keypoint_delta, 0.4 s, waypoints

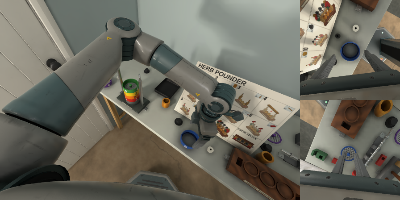R 670 533 -17, -1 100 1, 29 0 96, 31. L 201 532 219, 0 100 0, -11 0 -99, 106. Base. Head 8 52. Camera 622, 0 79 61, 100 0 0

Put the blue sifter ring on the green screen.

R519503486501500499501500499 L500500500 B500500500
